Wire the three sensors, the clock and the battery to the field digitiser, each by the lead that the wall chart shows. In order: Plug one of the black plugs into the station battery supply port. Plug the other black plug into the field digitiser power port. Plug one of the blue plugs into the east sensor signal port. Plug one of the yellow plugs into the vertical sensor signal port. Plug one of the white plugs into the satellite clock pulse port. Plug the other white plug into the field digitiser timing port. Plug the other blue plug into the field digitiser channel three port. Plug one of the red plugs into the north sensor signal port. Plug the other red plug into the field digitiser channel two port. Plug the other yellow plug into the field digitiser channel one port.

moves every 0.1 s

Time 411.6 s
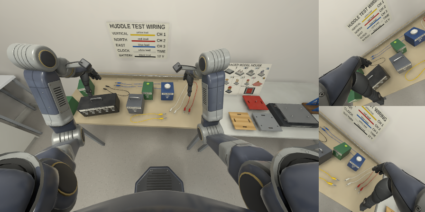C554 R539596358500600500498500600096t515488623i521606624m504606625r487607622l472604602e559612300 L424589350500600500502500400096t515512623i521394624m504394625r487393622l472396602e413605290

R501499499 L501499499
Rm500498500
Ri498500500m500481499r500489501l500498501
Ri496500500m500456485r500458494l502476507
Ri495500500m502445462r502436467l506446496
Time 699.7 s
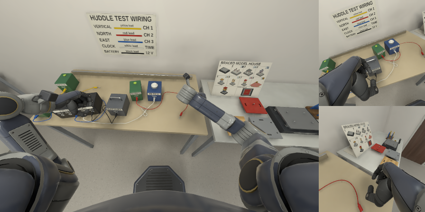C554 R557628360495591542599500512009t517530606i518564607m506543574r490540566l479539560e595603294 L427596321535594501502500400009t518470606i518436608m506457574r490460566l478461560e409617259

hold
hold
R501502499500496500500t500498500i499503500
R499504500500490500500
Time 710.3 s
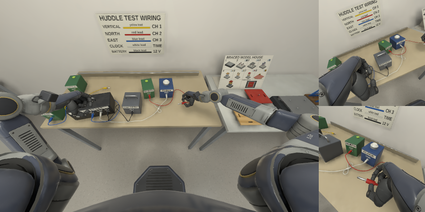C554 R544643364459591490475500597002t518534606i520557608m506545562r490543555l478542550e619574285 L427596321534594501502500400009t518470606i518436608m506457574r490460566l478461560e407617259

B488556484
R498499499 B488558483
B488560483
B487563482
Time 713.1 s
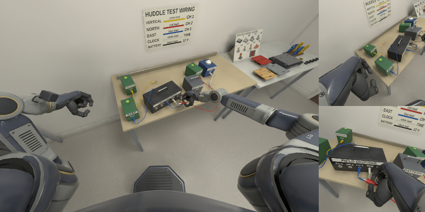C554 R544642364459591490475500597002t519534606i520557608m506545562r490543555l478542550e621574286 L427596321535594501502500400009t518470606i518436608m506457574r490460566l478461560e410617260

B495524493
B496519495
B497514496
B497510497
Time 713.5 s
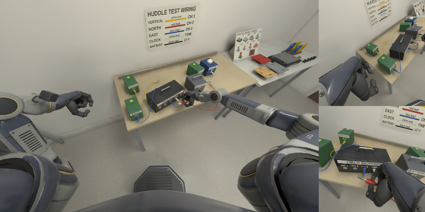C554 R544642364459591490475500597002t519534606i520557608m506545562r490543555l478542550e620574285 L427596321535594501502500400009t518470606i518436608m506457574r490460566l478461560e409617260

hold
hold
hold
hold
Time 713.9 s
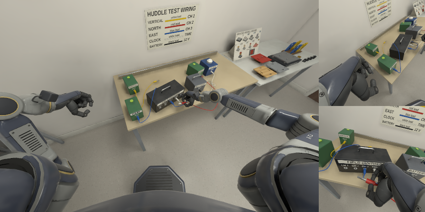C554 R544642364459591490475500597002t519534606i520557608m506545562r490543555l478542550e619574285 L427596321534594501502500400009t518470606i518436608m506457574r490460566l478461560e408617259

hold
hold
hold
hold
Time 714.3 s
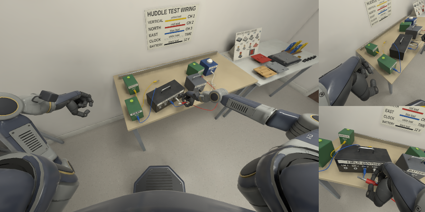C554 R544642364459591490475500597002t519534606i520557608m506545562r490543555l478542550e620574285 L427596321534594501502500400009t518470606i518436608m506457574r490460566l478461560e408617259

R499502499501504500500
R497504497502508500500
R494505495502511500500
R493506494503513500500
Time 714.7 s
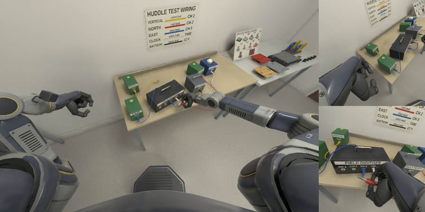C554 R542645363458591497488497599002t519534606i520557608m506545562r490543555l478542550e620574285 L427596321534594501502500400009t518470606i518436608m506457574r490460566l478461560e408617259

R491508493504516499500e491556475
R491509494505520499500e479573468
R491510495505522499500t502510495i501490494
R490511495505524498500t502512494i501489493r500500501
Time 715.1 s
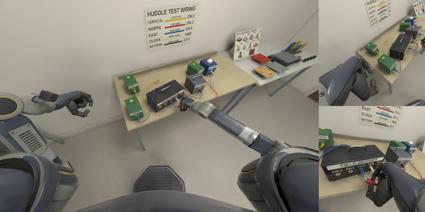C554 R538649361461591516518491598002t519534606i519557608m506545562r490543555l478542550e612600273 L427596321534594501502500400009t518470606i518436608m506457574r490460566l478461560e408617260

R488512494505526496500t502514492i502487492
R487512493505527496500t502516491i503486491e448546484
R487513493505527496500t502517490i503485490e448536490
R488513493505527495500t502518490i503484489e450527497
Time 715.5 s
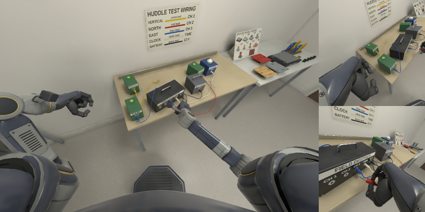C554 R534654360477590536555482582001t519535606i519557608m506545562r490543556l478542550e590621265 L427596321534594501502500400009t518470606i518436608m506457574r490460566l478461560e408617260

R488513492504525495500i503484489e455519505
R490512493503522496500
R492510494502518496500t502515492i502485491r499500499
R494507495501512497500t502513493i502487492
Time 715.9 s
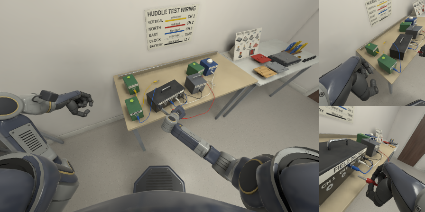C554 R530659358495590544576475560001t519535606i519557608m506545562r490543556l478542550e575626269 L427596321534594501502500400009t518470606i518436608m506457574r490460566l478461560e408617260

R497503497501507498500t501509496i501491495l500501500
R499501498500504499500t501507497i501492496
hold
Rl501500500
